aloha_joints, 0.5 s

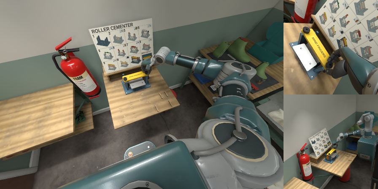R joints 64 58 -77 94 66 -45 11, 598 -227 151, 2 -4 -100, 88 47 0, 21, tips 15 29 124, 24 65 125, 7 64 125, -10 43 55, -22 42 50. Torso joints 803. Base. Head -19 59. Camera 118 -27 689, 48 -16 -86, -32 -95 0
[1.114, 1.020, -1.347, 1.643, 1.159, -0.787, 0.193, 0.22, 0.015, 0.029, 0.124, 0.024, 0.065, 0.125, 0.007, 0.064, 0.125, -0.010, 0.043, 0.055, -0.022, 0.042, 0.050, 0.803, 0.000, 0.000, 0.000, -0.328, 1.033]

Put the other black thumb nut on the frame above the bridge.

[1.016, 0.891, -1.248, 1.761, 0.568, -1.302, 1.267, 0.07, 0.016, 0.037, 0.123, 0.023, 0.060, 0.124, 0.006, 0.060, 0.124, -0.010, 0.043, 0.056, -0.022, 0.041, 0.051, 0.803, 0.000, 0.000, 0.000, -0.328, 1.032]
